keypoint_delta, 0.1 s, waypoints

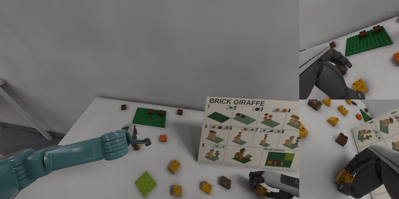R 421 554 108, 0 100 -1, -72 1 69, 25, tips 15 25 124, 21 65 126, 4 65 125. L -63 502 282, 23 97 6, 24 0 -97, 62, tips 15 -8 124, 21 -85 126, 4 -85 125. Base. Head 2 42. Camera 573, 0 67 74, 100 0 0

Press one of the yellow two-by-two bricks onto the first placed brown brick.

R500480500489501510511500490t504533488i499478492m500489496 L500500500501500496499500504t500500500i500500500m500500500 B500500500 E500500
